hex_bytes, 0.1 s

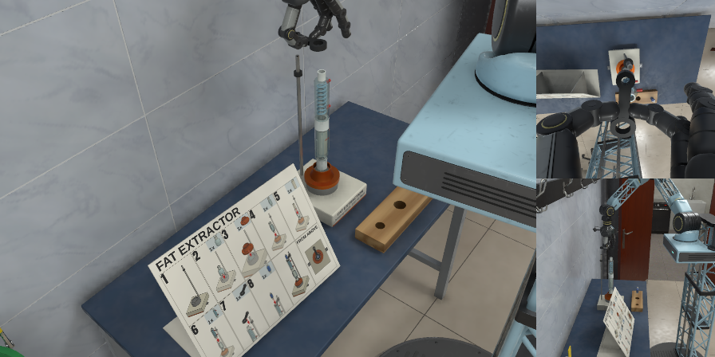R 58 540 1114, 3 100 2, 75 -4 66, 11, tips 0 -20 157, 30 96 176, 0 14 160, -30 95 176. Camera 1033, -5 65 76, 100 7 0

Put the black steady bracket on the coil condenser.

7E9831882806804794FFF800800800800800800800800800800800800
